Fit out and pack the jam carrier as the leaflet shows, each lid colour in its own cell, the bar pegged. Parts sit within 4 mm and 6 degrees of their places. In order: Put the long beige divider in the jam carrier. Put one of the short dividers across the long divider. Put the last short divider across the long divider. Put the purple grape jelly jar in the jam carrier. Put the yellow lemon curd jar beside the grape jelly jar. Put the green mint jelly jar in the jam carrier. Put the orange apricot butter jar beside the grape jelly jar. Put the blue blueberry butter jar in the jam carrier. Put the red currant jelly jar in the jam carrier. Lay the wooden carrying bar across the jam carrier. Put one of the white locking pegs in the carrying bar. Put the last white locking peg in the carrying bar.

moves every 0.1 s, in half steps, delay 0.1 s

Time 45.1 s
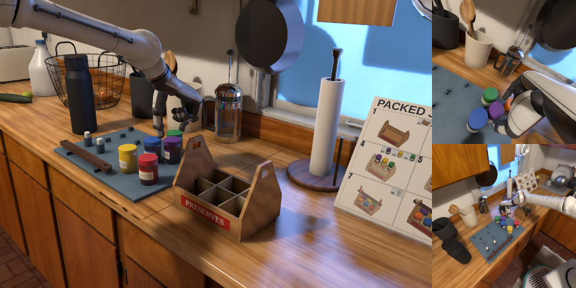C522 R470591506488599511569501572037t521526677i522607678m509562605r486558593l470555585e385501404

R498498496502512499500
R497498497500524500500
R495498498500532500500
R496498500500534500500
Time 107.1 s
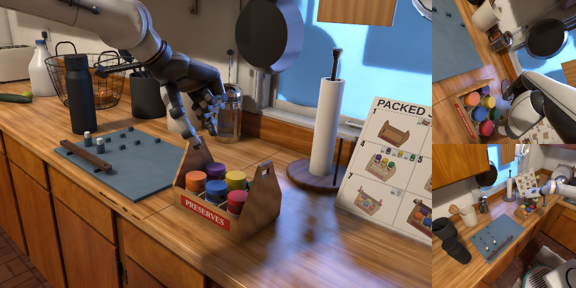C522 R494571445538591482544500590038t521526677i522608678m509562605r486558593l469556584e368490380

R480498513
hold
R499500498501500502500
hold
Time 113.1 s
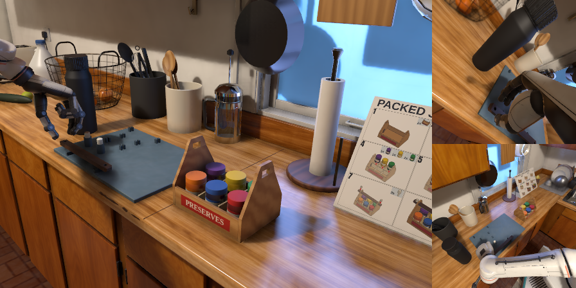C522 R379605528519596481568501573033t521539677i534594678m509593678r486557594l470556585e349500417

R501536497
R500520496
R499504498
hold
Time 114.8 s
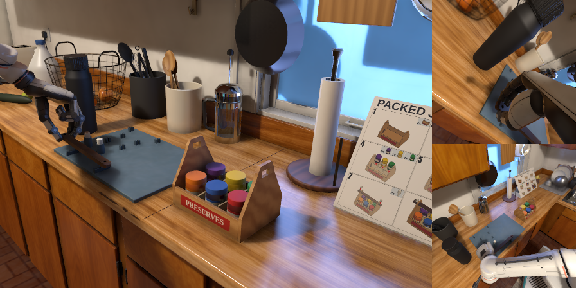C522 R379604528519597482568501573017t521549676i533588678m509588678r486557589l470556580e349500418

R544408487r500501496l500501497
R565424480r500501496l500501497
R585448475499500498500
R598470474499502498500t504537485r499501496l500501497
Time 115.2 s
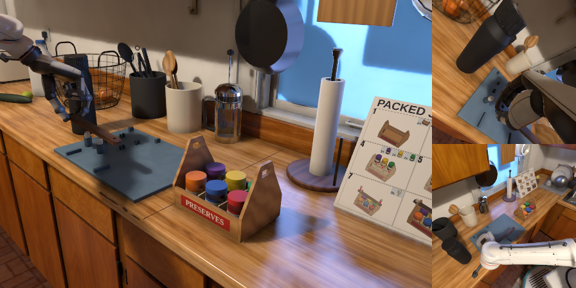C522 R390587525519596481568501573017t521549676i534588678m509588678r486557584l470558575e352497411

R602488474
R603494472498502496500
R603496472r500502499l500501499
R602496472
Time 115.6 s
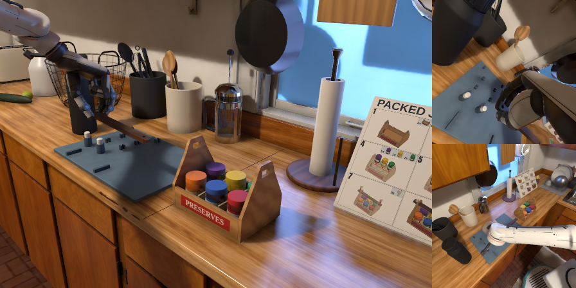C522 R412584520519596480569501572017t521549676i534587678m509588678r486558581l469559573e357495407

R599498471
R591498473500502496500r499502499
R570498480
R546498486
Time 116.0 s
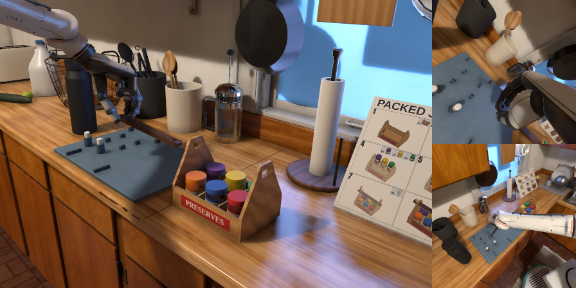C522 R433584514520596479569501572017t521549676i534587678m509588678r486560580l469559573e363496407

R523498492
hold
hold
hold
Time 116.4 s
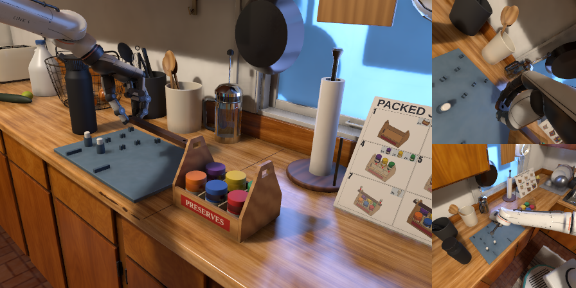C522 R438584513521596479570501572017t521549676i534587678m509588678r485561580l469560572e365496407

R498498496499500498500
hold
hold
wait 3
R497496497
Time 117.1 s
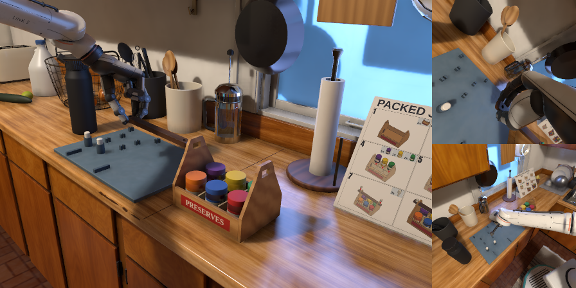C522 R438585513521595479570500572017t521549676i534587678m509588678r485561580l469560572e365496407

hold
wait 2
R500498496
R502498495
R503498492501498497500
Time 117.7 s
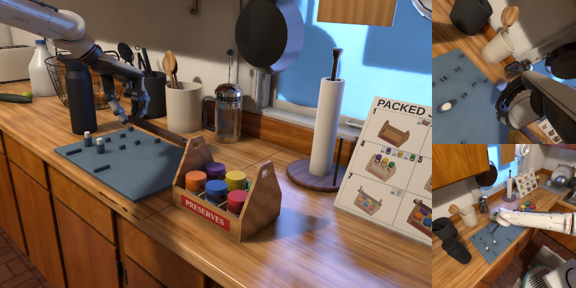C522 R437584513521595479570500572017t521549676i534587678m509588678r485561580l469560572e365496407

R502496490503496497500
R500496491501498497500
R501496493501498497500
R509498490
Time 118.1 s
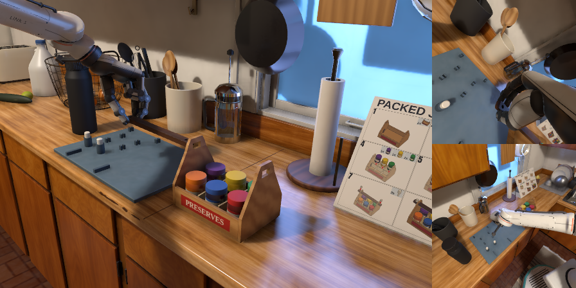C522 R438584512523595480568498573017t521549676i534587678m509588678r485561580l469560572e364495405

R518496481
R521496478
R517498479t505536485m499480490
R510498487
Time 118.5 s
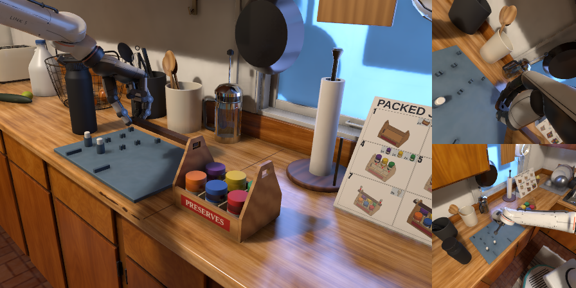C522 R441584509524595481568498574017t521549676i534587678m509588678r485561580l469560572e365495403

hold
hold
hold
R518498481
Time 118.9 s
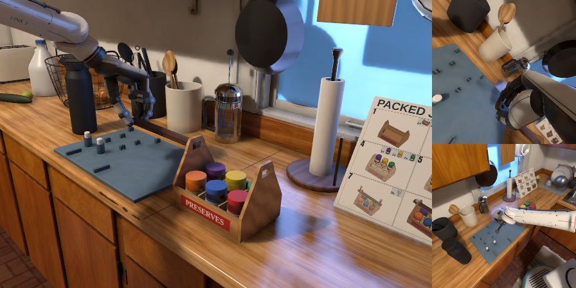C522 R443584508524595481568498573017t521549676i534587678m509588678r485561580l469560572e365494402

R537498464
R553498448
R561498440
R566498438
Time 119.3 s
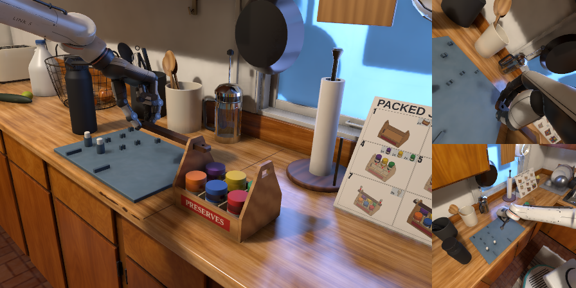C522 R451584500524595481568498574017t521549676i534587678m509588678r485561580l469560572e366494400

R566496438
R565496439
R566496436
R563496439
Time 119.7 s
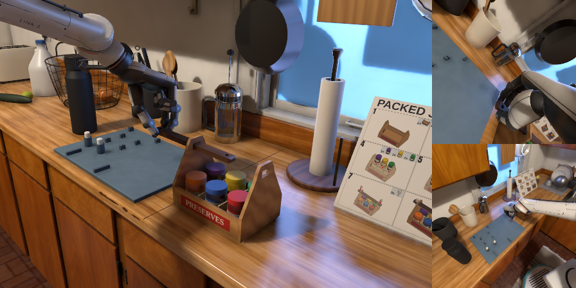C522 R466584487523595481568498574017t521549676i534587678m509588678r485561580l469560572e368493395

R560498443
R546498456
R531498467
R514496483
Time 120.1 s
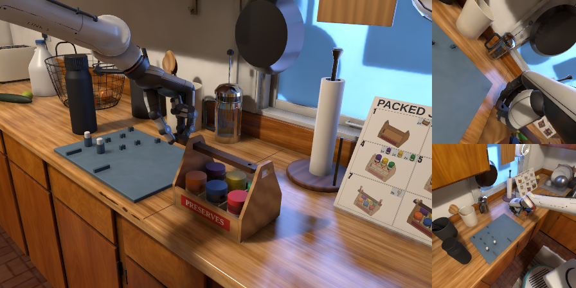C522 R477585476523595481568498574017t521549676i534587678m509588678r485561580l469560572e371493392

R504496494
hold
hold
R507498490
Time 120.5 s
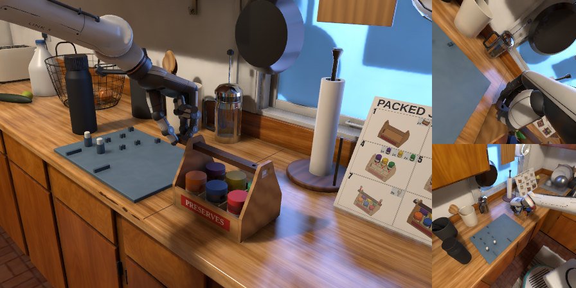C522 R479584475523595481568498573017t521549676i534587678m509588678r485561580l469560572e372493392

R514498483
R517496479498500501500
R517496479
R516498482
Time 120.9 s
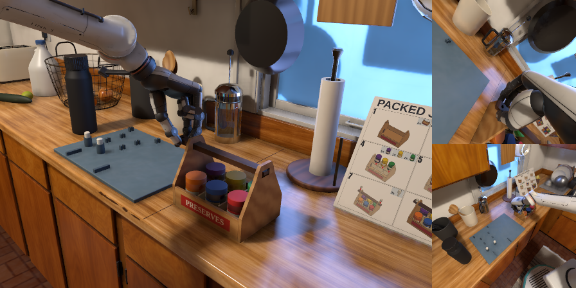C522 R482584472523595480568499573017t521549676i534587678m509588678r485561580l469560572e373493392

R514498483
R510496487
R502496495
hold
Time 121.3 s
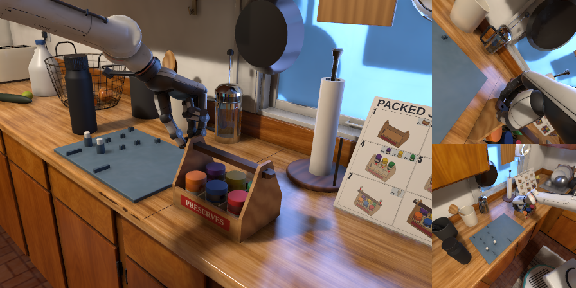C522 R485584469523595480568499574017t521549676i534587678m509588678r485561580l469560572e374493391

hold
R498496496501500502500t503528490i498486495m499485493
Rt501510498i499495499m500495498
Rt500499500i500501500m500501500
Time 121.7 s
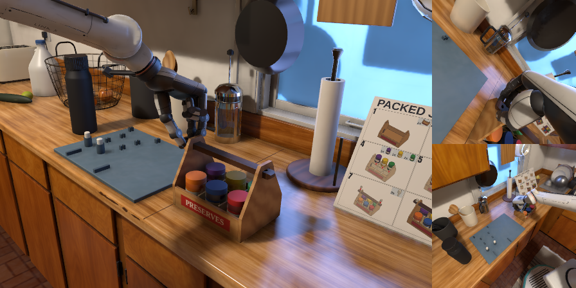C522 R484584469522596481568499574018t521548676i534587678m509588678r485561580l469560572e374493391

Rt500499500i500502500
Rt500499499i500502500m500502500
R496498502t500499500i500502500m500502500
R480500515t500494500i500505500m500505500r500499502l500499502
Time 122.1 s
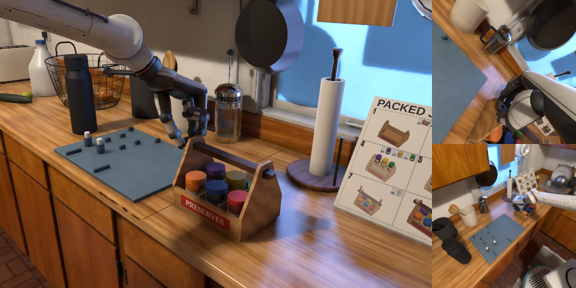C522 R484584470522596480568499574023t521546676i534590678m509590678r485561580l469560572e374493391

R465502529t500493500i500505500r500498506l500500504
R452502534t500495500i500503500m500502500r500498505l501497507
R450504531i500499500r500498509l502496506
R456504504i500499500l501498506
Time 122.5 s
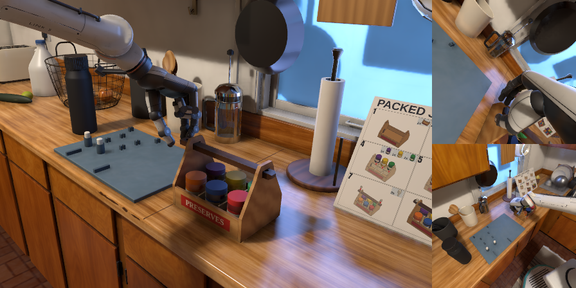C522 R477585476522595480568499573034t521539677i534595678m509594678r485559585l469557578e372493392

R467500475r500499507l501499505
R487498466r500500503l500500503
R506498473r500500502l501500502
R515500480r500500501
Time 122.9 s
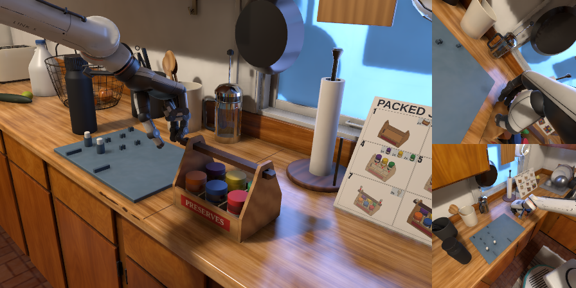C522 R472585473523595481568499574033t521539677i534593678m509594678r486557593l469555584e367491389

R514498483500500500500
R508498488
hold
hold
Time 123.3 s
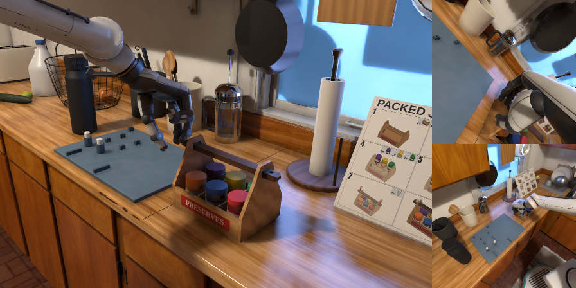C522 R474585470523595481568499574033t521539677i534593678m509594678r486557594l470556584e368491388

hold
R489482509t501501500m500499500
R472466521t501507499i500497500m500497499r500500499l500500499
R450464535503496503500t502516496i499493498m499493497r500500496l500500496
R433474547507492506500t502523493i498489497m499489496l501500496
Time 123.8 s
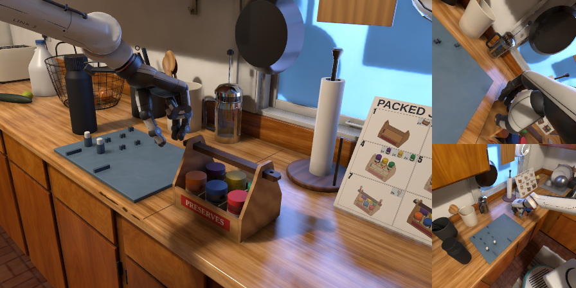C522 R472582473523595481568499574031t521541676i534593678m509593678r486557594l470556584e367491388

R423486554507490506500t500498501i500501501m500501501r500500501l500500501
R420494557508490508500t499487504
R419498558509488509500r500500503
R419498558509488509500l501500501
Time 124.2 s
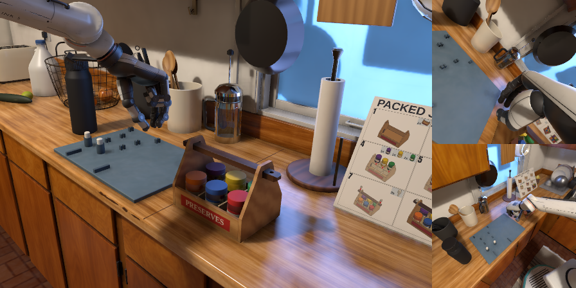C522 R456579485520597487563497578020t522548675i533590678m509589677r486557592l469556583e362490387

R419498558509490509500r500500501
R419498558509490509500
R419500558510488509500
R419500558510488509500
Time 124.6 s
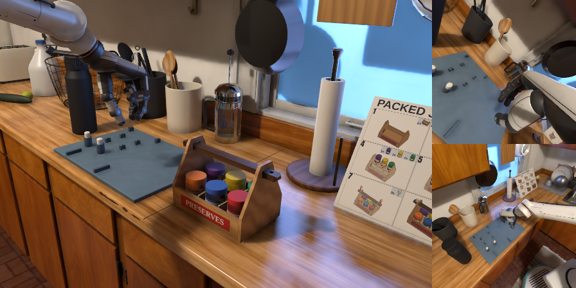C522 R438579499516599493556497583029t522541677i533591678m509591678r486557594l470556584e360490388

R419500558509490509500
R420502557507490510500
R424518556507490510500
R431538551509490509500
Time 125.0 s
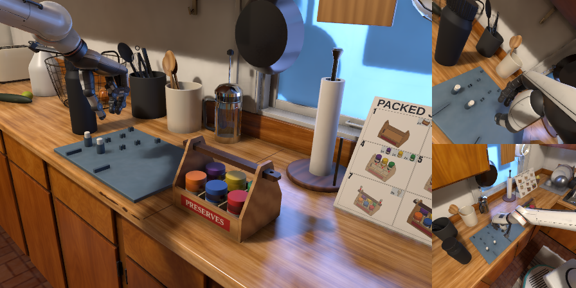C522 R421579512511599500550495587029t522541677i533591678m509591678r486557594l470556584e359490390

R449562538508492508500
R467574524
R483566510503498503500
R494544501
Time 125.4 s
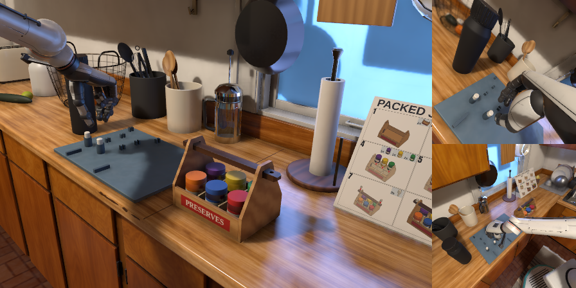C522 R409591521506600503545494589029t522541677i533591678m509591678r486557594l470556584e360492397

R501524497
hold
hold
R498498496
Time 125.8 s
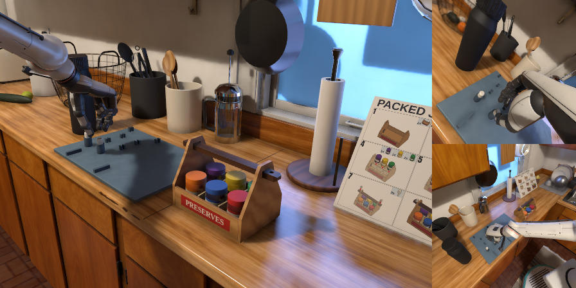C522 R408598522505600504545494589029t522541677i533591678m509591678r486557594l470556584e360493399

R498502496
R499516498
R502532499
R502538499
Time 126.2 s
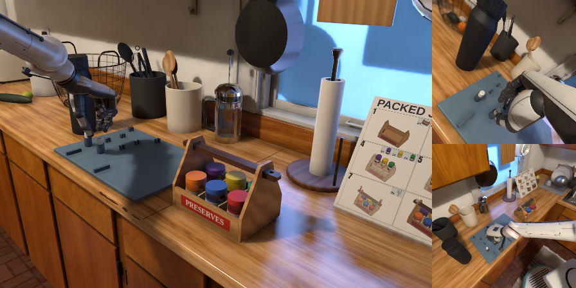C522 R408599522505600505545493589029t522541677i533591678m509591678r486557594l470556584e361493400

R501532497
R499516498
hold
hold
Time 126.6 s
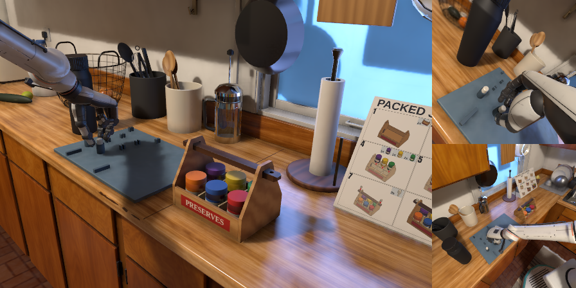C522 R408606522505600504545494589029t522541677i533591678m509591678r486557594l470556584e362494403

hold
Rt500507500i500494500m500495501
R500500496m500495501
Rt500506500i500494500m500495500
Rt500506499i500494499m500494499
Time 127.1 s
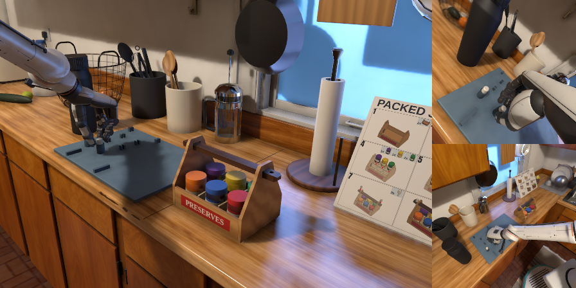C522 R408606522505600505545493589020t522546677i533587678m509588679r486557594l470556584e362494402

R499498498t500505500i500494500m500494500
Rt500505500i500495500m500494500
R499498498t500507498i499498499m500497498r500500499
R499496498t501520492i498493496m499491494r500500496l500501497
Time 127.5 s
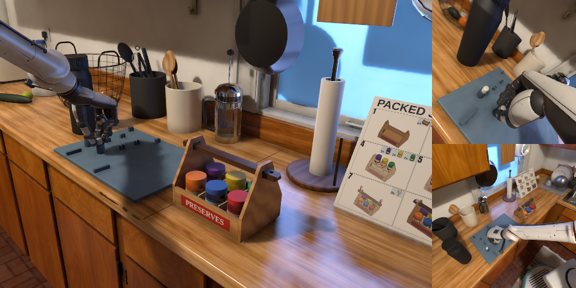C522 R408606522506600505545493589010t522550677i534580678m509583679r486557594l470556584e362494402

R499474498t502527489i498490495m499488493l501500496
R501444497t501521492i499492497r500500496l501501496
R502416495t501524491i498490497m500483493r500500496l501501496
R506402493t502530487i498488496m499479490r500500496
